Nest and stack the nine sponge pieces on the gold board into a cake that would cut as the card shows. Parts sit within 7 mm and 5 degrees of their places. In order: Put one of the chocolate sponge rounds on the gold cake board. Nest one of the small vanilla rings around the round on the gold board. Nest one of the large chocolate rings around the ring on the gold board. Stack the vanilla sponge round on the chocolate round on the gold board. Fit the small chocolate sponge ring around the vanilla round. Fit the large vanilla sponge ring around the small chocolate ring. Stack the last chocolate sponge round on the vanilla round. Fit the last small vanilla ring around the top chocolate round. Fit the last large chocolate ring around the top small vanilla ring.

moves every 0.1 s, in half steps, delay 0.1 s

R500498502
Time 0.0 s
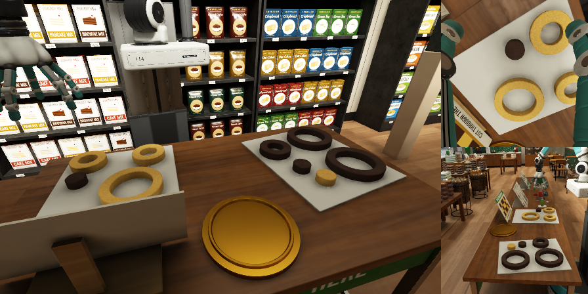C529 R387541382500600500593500537158t500410647i585472647m553573647r447573647l415472647e415409451

B501505500
B504517500
B508532500
B512544500
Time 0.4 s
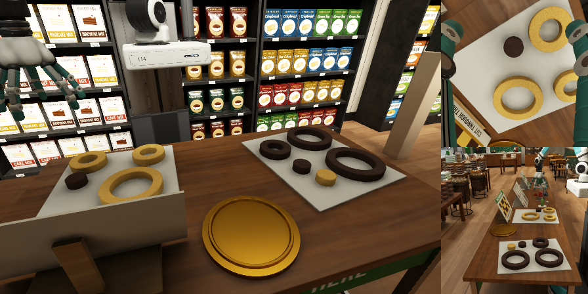C529 R391542383501600500593499537158t500410647i585472647m553573647r447573647l415472647e419409451

B513550500
B512548500
B510539500
B506525500
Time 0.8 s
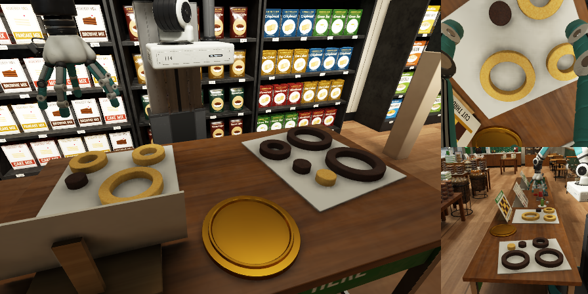C529 R415541386500600500593500537158t500410647i585472647m553573647r447573647l415472647e440409454

hold
hold
hold
hold
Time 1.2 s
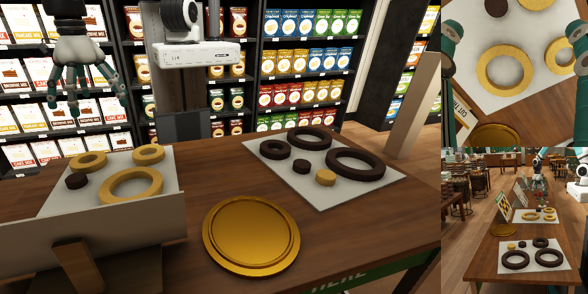C529 R417541386500600500593500537158t500410647i585472647m553573647r447573647l415472647e446409455

hold
hold
hold
hold
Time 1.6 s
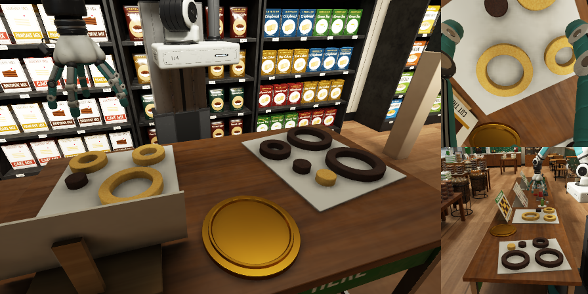C529 R418541386500600500593500537158t500410647i585472647m553573647r447573647l415472647e446409455

hold
R492500500t500504500i496501500m498497500r502497500l504501500
R482502501500498500500t500507500i493502500m496494500r504494500l507502500
R467510500500496500500t500510500i491503500m494492500r506492500l509503500
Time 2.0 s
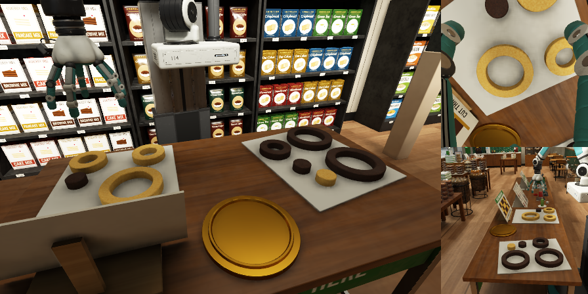C529 R416542386500600500593500537158t500413647i583473647m551571647r449571647l417473647e446409455

R454518497500494500500t500510500i491503500m494492500r506492500l509503500
R442532493500492500500t500508500i490503500m494492500r506492500l510503500
R436548494500492500500t500506500i490503500m494492500r506492500l510503500
R436564494500494500500t500505500i490504500m494491500r506491500l510504500
